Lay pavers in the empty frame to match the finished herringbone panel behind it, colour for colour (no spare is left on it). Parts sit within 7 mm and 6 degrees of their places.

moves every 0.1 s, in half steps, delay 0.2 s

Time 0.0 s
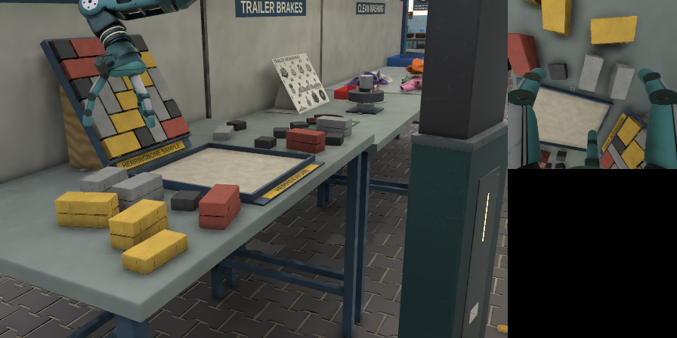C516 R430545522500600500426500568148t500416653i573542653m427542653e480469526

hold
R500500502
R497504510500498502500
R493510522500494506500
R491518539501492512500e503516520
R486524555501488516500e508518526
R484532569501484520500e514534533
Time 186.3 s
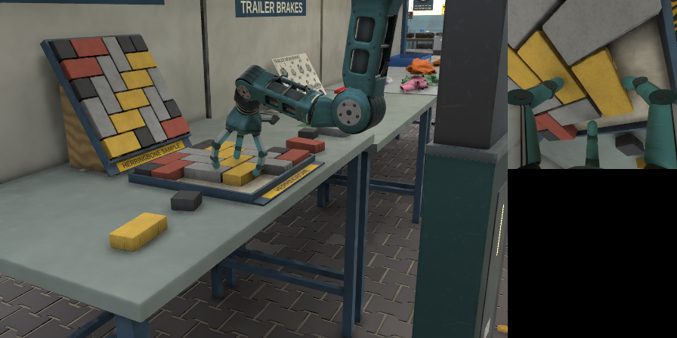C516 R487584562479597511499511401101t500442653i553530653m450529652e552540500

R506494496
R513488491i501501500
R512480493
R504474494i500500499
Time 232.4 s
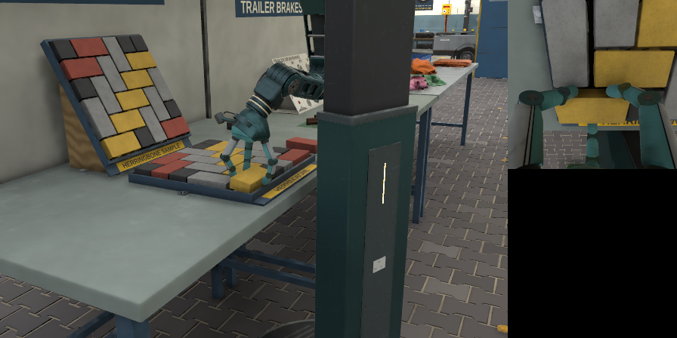C516 R494585540487599507586508550063t500466650i529517650m455526652e552535601

R500506500t500504499i488493497m529483493
Rt500484503i510506503m507496500
Rt500470503i526515503m491505500
Rt500469501i529517502m488507499
Rt500473499i531518500m486508499
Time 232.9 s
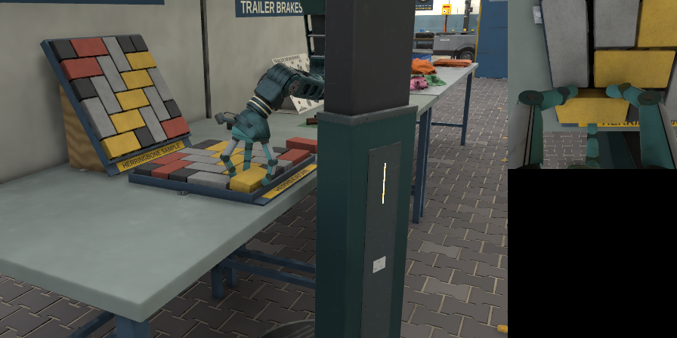C516 R494585540486599507586508550068t500461651i531518650m454527653e551535601

Rt500492499i529517498m493504499
R501508508t500500501i525514497m499501500
R502500506498500500500t500504501i515509497
R502490502i500500501
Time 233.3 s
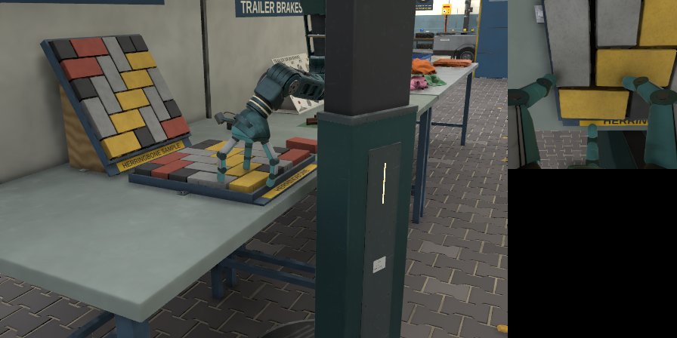C516 R494586540487599507586508550121t500431652i561535651m442533652e552536601

R502480500i490494502
R498468498i487493503
R491452493498504496500
R481438485495508492500i495497501
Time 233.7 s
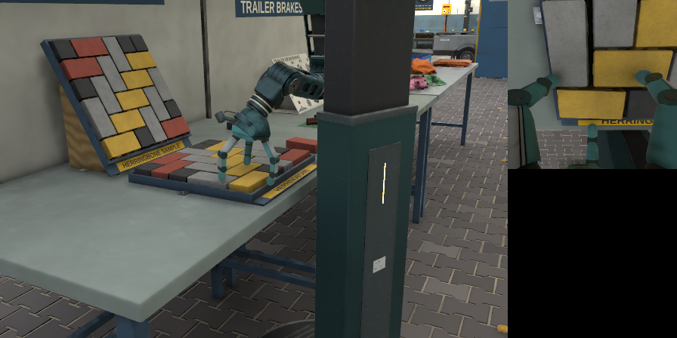C516 R494583540487599506586508550120t500435653i564537651m443533652e552535601

R470420476493514488500
R462412470491518487500
R464424470493518486500
R470448476495514488500
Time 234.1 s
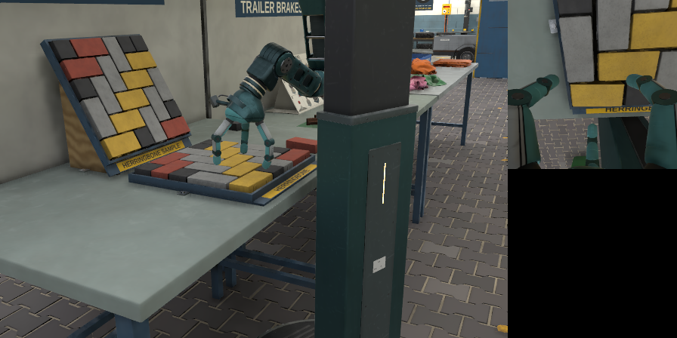C516 R490569537493600503590505543114t500435653i557533653m443533652e546539588

R485474487497508492500
hold
R500498502
hold
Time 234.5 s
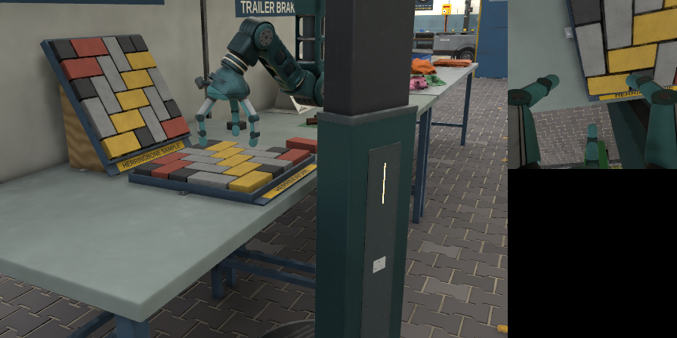C516 R486560532500600500593500536114t500435653i557533653m443533652e539540579

R500500500
hold
hold
hold
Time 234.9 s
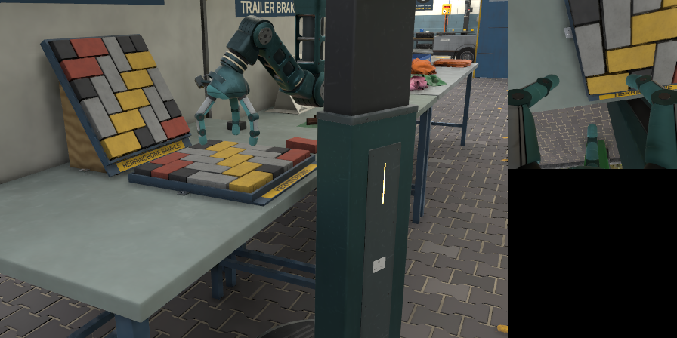C516 R486560533500600500593500536114t500435653i557533653m443533652e539540579

hold
hold
hold
hold
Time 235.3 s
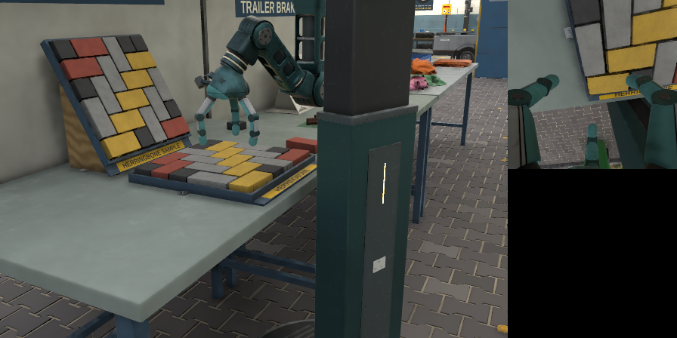C516 R486560533500600500593500536114t500435653i557533653m443533652e539540579

hold
hold
hold
hold
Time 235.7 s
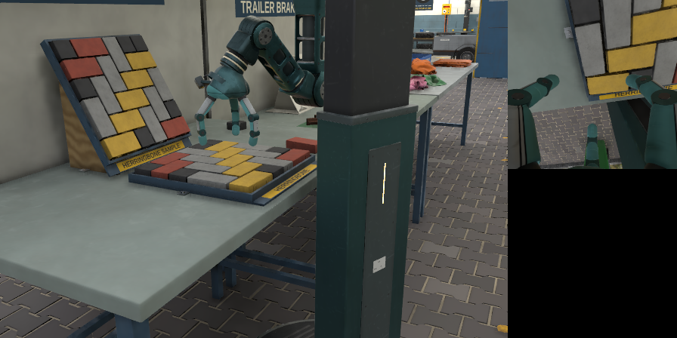C516 R486560533500600500593500536114t500435653i557533653m443533652e539540579

hold
hold
hold
hold
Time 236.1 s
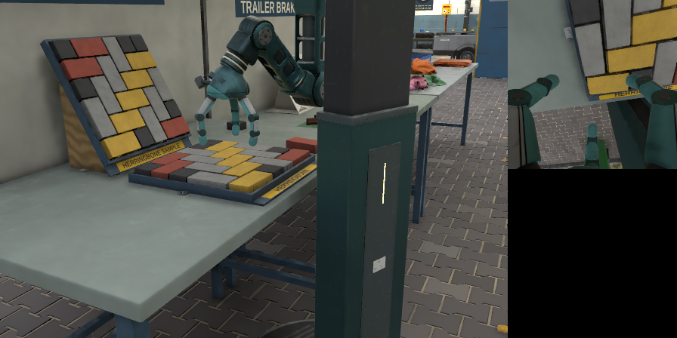C516 R486560533500600500593500536114t500435653i557533653m443533652e539540579

done
